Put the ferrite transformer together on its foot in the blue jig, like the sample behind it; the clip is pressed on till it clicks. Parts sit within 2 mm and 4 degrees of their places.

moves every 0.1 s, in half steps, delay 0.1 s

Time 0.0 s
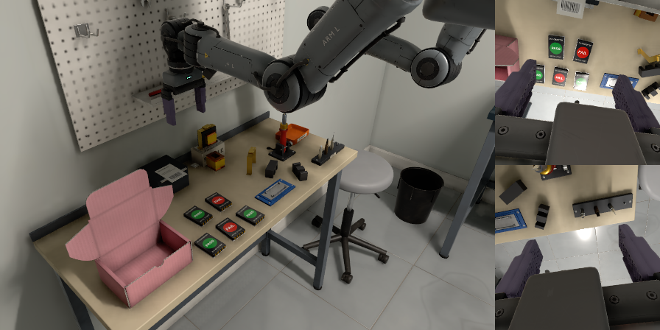C533 R556617540500600500566500575094e620576480 L460612480500600500567500574094e523562415

hold
B501503500
B503512500
B505525500
B508536500
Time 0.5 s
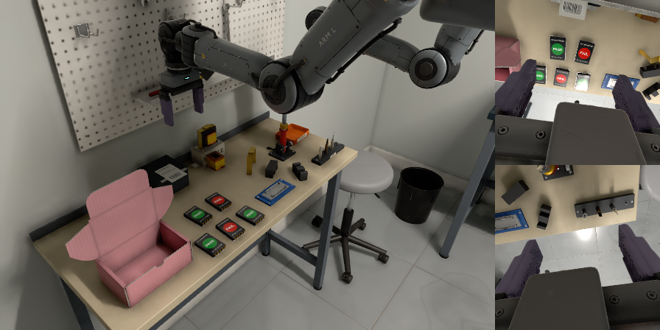C533 R553617538500600500566500575094e618576478 L458612479500600500567500574094e521562414

B510545500
B512553500
B513559500
B513561500
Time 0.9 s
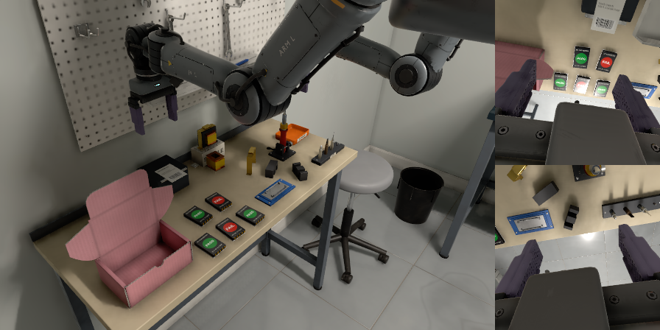C533 R535617525500600500566500575094e602576467 L439612466500600500567500575094e505562403

B513561500
B513558500
B512553500
B510546500
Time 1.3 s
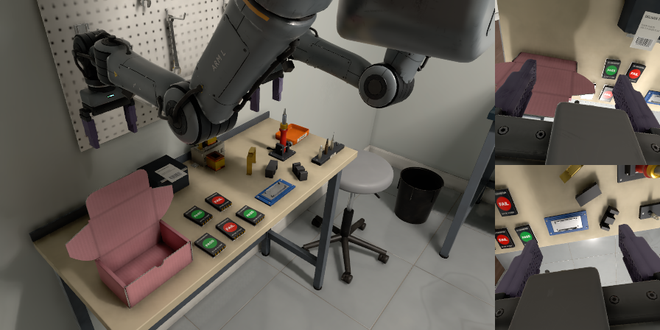C533 R513617509500600500566500575094e579576450 L417612449500600500567500575094e483562386

B508537500
B506527501
B503516501
hold
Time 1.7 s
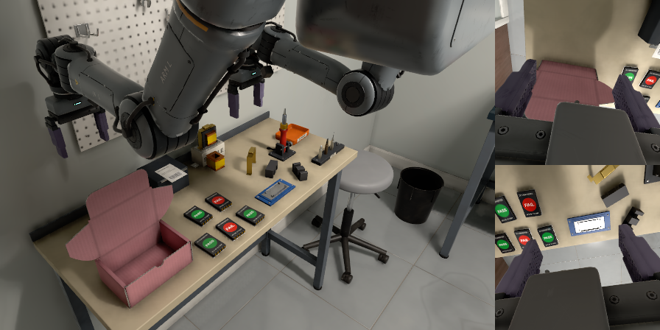C533 R500617500500600500566500575094e565576440 L404612440500600500567500575094e468562376

hold
hold
hold
hold
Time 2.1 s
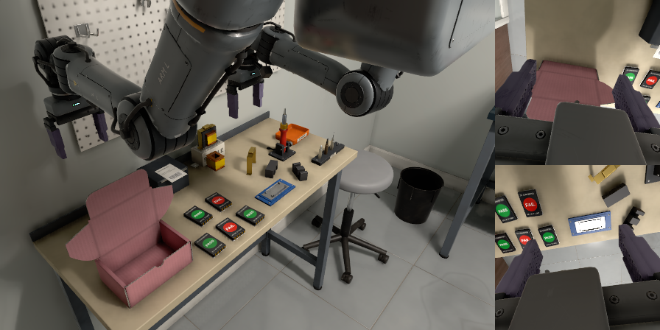C533 R500617500500600500566500575094e564576439 L404612440500600500567500575094e467562375

hold
hold
R500506500e500508500 L500506500e500508500
R500522500e500522500 L500522500e500522500
R500538500e500536500 L500538500e500536500
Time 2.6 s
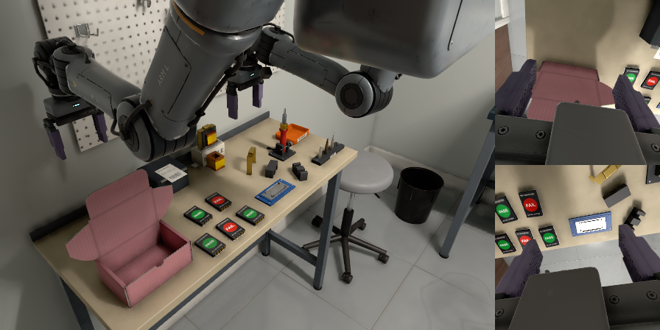C533 R500618500500600500566500575094e564577439 L404613440500600500567500575094e467563375

R500548500e502542502 L500548500e500542500
R500550500e504542501 L500550500e500542500
R500546500e502540500 L500544500e502540500
R500540500e500540500 L500540500e500540500
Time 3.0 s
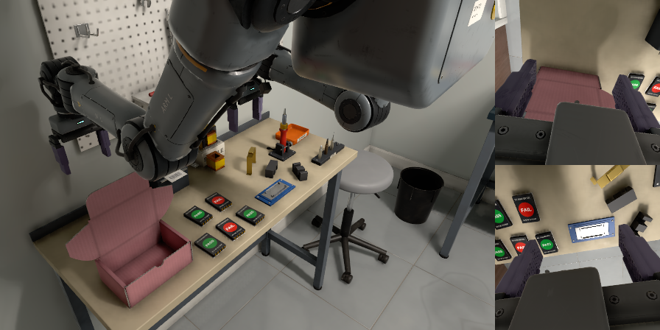C533 R500629499500600500566500575094e565586440 L404624440500600500567500575094e467571375

R500538500e500540500 L500540500e500540500
R500534500e498540498 L500536500e500540500
R500522500e496536499 L500522500e500536500
Re496518499
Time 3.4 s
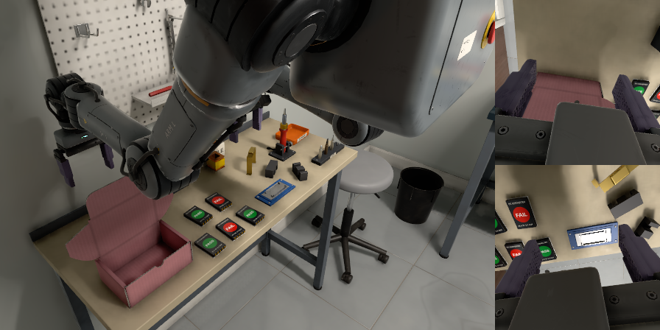C533 R500637499500600500566500575094e564595439 L404632440500600500567500575094e467580375

hold
hold
hold
hold
